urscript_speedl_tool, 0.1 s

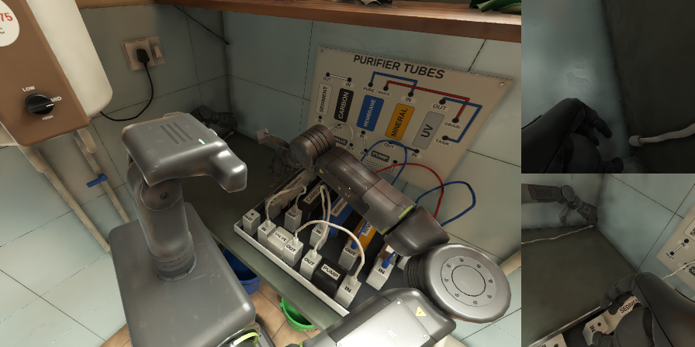R 35 445 508, -33 94 2, 8 0 100, 31, tips 16 24 124, 24 70 125, 6 70 125, -10 40 66, -21 39 60. L -166 617 1116, 1 65 76, -100 0 2, 17, tips 15 -25 125, 15 -70 126, 6 -43 74, -10 -40 66, -21 -39 59. Base. Camera 1569, 0 65 76, 100 0 0

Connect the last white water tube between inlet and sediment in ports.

speedl(in_tool([0.000, 0.000, 0.000, 0.00, 0.00, 0.00]), a=5) # right
rq_move(174) # right
set_thumb([0.000, 0.000, 0.000]) # right
set_index([0.000, 0.000, 0.000]) # right
set_middle([0.000, 0.000, 0.000]) # right
set_ring([0.000, 0.000, 0.000]) # right
set_little([0.000, 0.000, 0.000]) # right
speedl(in_tool([0.077, -0.007, 0.050, 0.03, -0.26, 0.05]), a=5) # left
rq_move(210) # left
set_thumb([0.000, 0.000, 0.000]) # left
set_index([0.000, 0.000, 0.000]) # left
set_middle([0.000, 0.000, 0.000]) # left
set_ring([0.000, 0.000, 0.000]) # left
set_little([0.000, 0.000, 0.000]) # left
set_base([0.000, 0.000, 0.00])
